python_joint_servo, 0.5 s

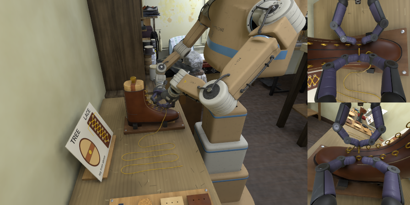R joints 30 21 -55 57 -44 30 74, 368 -22 107, 11 96 -27, 92 0 38, 12, tips 0 -15 130, 0 14 131. L joints 43 21 -77 100 -41 -46 123, 365 5 118, 35 -46 -82, -92 -2 -39, 0, tips 0 8 130, 0 -7 131. Torso joints 667. Base. Camera 447 828 642, -4 -86 -51, -100 8 -5
right.servo_j([0.515, 0.371, -0.960, 1.000, -0.766, 0.516, 1.292])
right.gripper.move(0.012)
right.move_thumb(0.000, -0.015, 0.130)
right.move_index(0.000, 0.014, 0.131)
left.servo_j([0.752, 0.363, -1.342, 1.743, -0.714, -0.806, 2.144])
left.gripper.move(0.000)
left.move_thumb(0.000, 0.008, 0.130)
left.move_index(0.000, -0.007, 0.131)
torso.move(0.667)
base.move(0.000, 0.000, 0.000)

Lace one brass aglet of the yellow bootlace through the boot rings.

right.servo_j([0.536, 0.356, -0.979, 0.946, -0.777, 0.563, 1.282])
right.move_thumb(0.000, -0.014, 0.130)
left.servo_j([0.746, 0.326, -1.350, 1.697, -0.686, -0.812, 2.124])
left.move_thumb(0.000, -0.002, 0.123)
left.move_index(0.000, 0.009, 0.120)
